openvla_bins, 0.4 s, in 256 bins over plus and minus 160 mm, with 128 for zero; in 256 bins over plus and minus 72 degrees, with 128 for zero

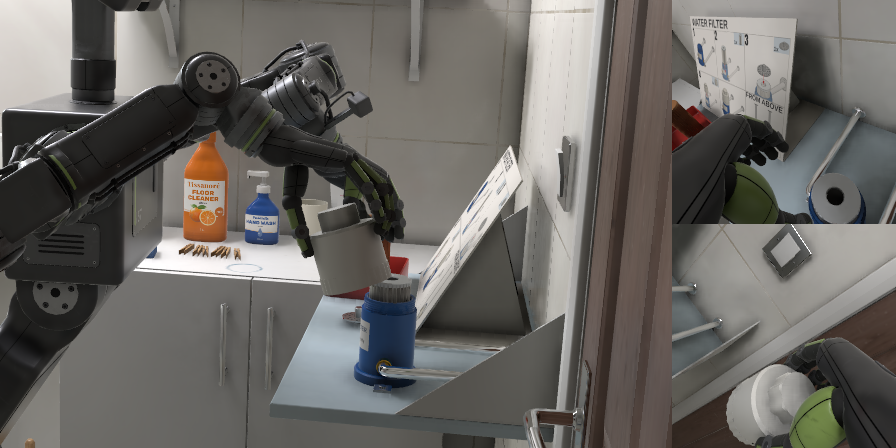R 7 13 1178, 27 96 5, 95 -27 15, 70, tips 16 6 125, 21 92 125, 5 91 125, -13 85 122, -27 86 109. L 58 15 1459, 21 98 -1, -63 13 -77, 67, tips 15 -5 124, 21 -88 126, 4 -88 126, -13 -88 122, -27 -89 109. Base. Camera 498, 5 -98 -20

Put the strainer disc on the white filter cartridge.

128 128 128 128 128 128 147 128 128 128 128 128 128 128 128 128 128 128 128 128 128 128 121 113 204 134 134 136 177 128 128 128 128 128 128 128 128 128 128 128 128 128 128 128 128 128 128
